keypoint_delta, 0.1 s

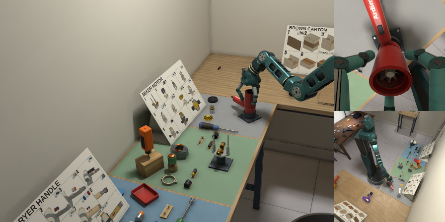R 354 1016 1748, 1 100 0, 96 -1 -29, 63, tips 0 -39 152, 36 21 152, -34 20 152. Base. Camera 1134, -4 52 85, 100 8 0

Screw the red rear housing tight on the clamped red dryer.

R500500500492500466508500535t500499500i500500500m499500500 B500500500
